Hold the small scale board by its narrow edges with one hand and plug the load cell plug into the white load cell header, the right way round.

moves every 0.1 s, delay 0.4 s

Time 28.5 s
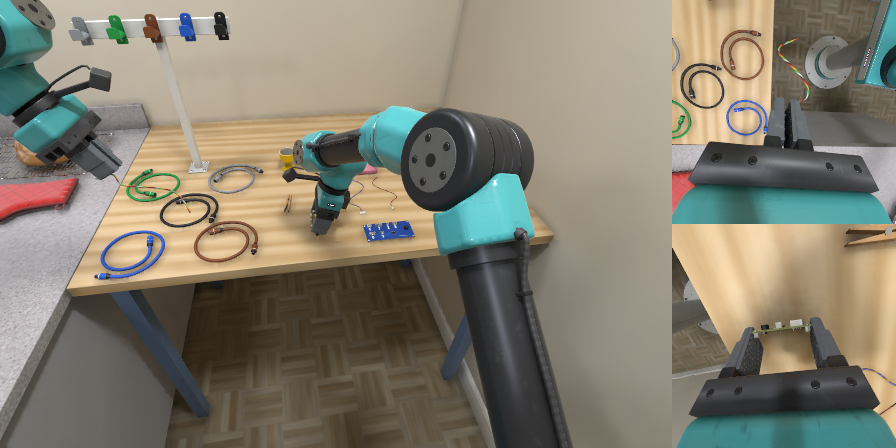C542 R489646413468595498494500600060 L410579369548588502504500400005

R509504500
R511504500500500501500
R512504501500500500500
R512503501500500497500
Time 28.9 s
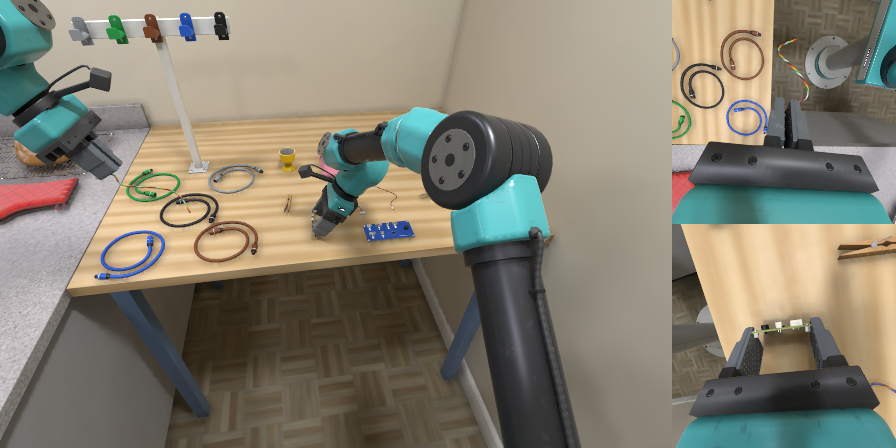C542 R489646413446584497494500600060 L410579369548588502504500400005

R512504501500500493500
R512505501500500488508
R512506501501500483500 L500500500
R510506500501500481500
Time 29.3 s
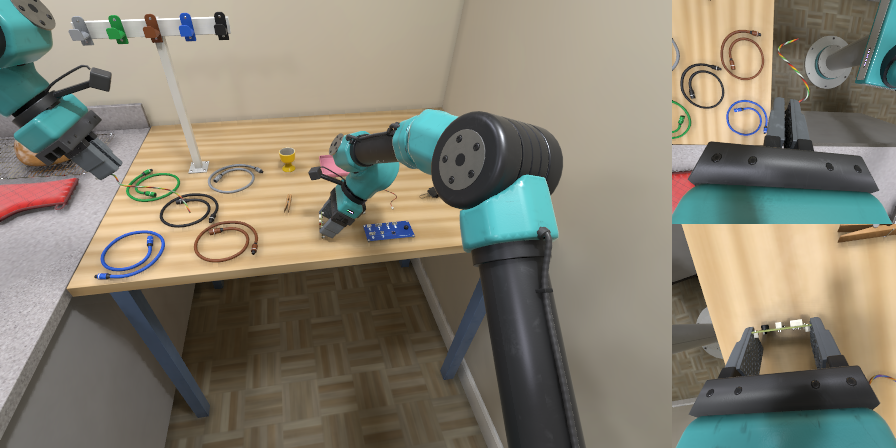C542 R494648413443582497494500600060 L410579369548588502504500400005

R509506500501500481500
R508505500501500481500
R507505500501500481500
R504504501501500483500
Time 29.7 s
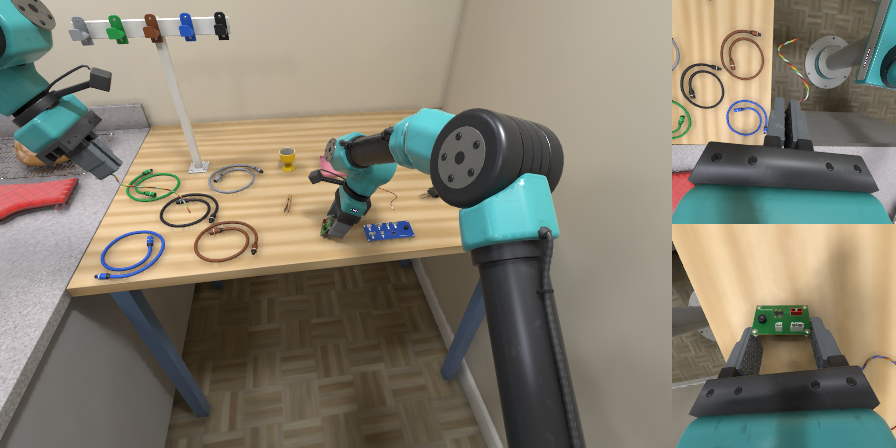C542 R499649414456590497494500600060 L410579369548588502504500400005

R503504501501500486500
R502503500501500490500
R501503500501500493500
hold
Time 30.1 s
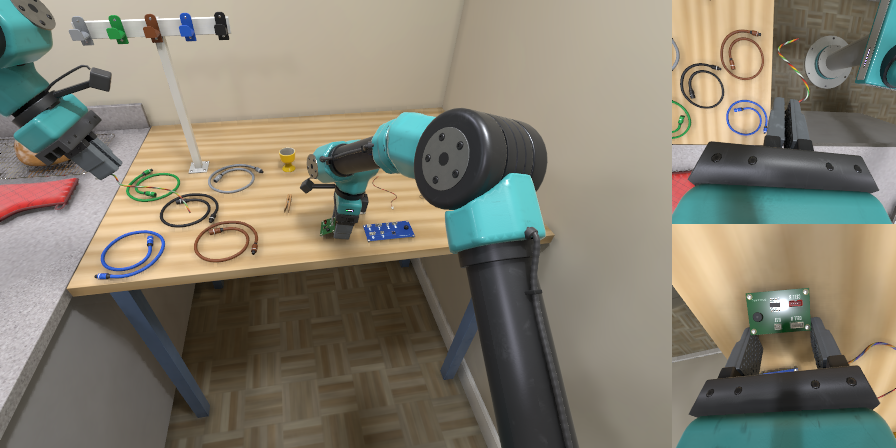C542 R503651414486599499494501600060 L410579369548588502504500400005

hold
hold
R500500500500500500510
hold
